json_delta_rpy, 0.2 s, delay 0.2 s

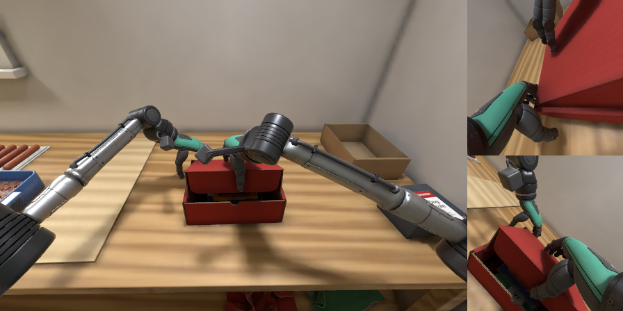R 559 -14 977, 20 5 -98, 94 29 20, 84, tips 15 -2 124, 21 97 126, 4 97 125, -12 98 121, -28 98 106. L 656 104 901, -1 0 -100, -52 86 1, 69, tips 15 -5 124, 21 -89 125, 4 -89 125, -13 -89 122, -27 -91 109. Base. Head -1 27. Camera 148 -2 1310, 82 -2 -57, -3 -100 0

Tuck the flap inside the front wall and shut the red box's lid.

{"right": {"position": {"x": -7.5, "y": -0.3, "z": -2.8}, "rotation": {"roll": -1.1, "pitch": 2.6, "yaw": -0.1}, "grip": 0.71}}
